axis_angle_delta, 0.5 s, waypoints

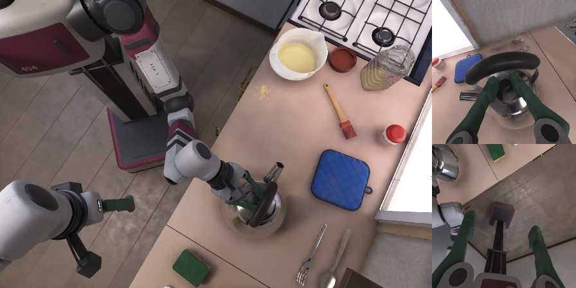R 495 83 1269, 0 0 -100, 0 -100 0, 100. L 557 402 1085, 61 58 -54, 69 -72 0, 21. Camera 540 298 1796, -21 6 -98, 26 97 0

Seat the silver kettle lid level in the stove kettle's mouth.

right position: 0.0 -0.1 0.0
left position: 1.1 1.0 -0.7; rotation: 0.63 -0.78 -0.01 0.8; gripper: 1.4
